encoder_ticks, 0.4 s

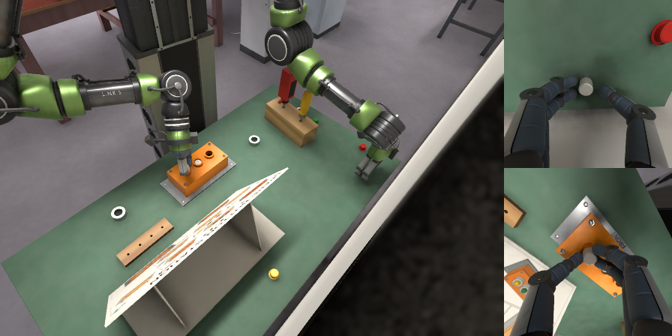R joints -78 -41 122 -37 -94 -70, 165 -141 933, -1 1 -100, -87 50 1, 13, tips 0 -15 145, 12 14 146, -12 16 147. L joints 6 4 78 -40 -80 -89, 476 335 876, 0 0 -100, -1 100 0, 32, tips 0 25 146, 12 -24 147, -12 -24 146. Torso joints 816. Base. Camera 657 -339 1604, -45 41 -79, 62 78 6
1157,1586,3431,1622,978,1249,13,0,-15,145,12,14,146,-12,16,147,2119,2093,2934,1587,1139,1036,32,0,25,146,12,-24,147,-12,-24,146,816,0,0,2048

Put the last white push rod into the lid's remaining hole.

1157,1586,3431,1622,978,1249,0,0,-10,144,12,11,145,-12,13,145,2119,2092,2934,1587,1139,1037,22,0,17,146,12,-16,147,-12,-16,146,816,0,0,2048
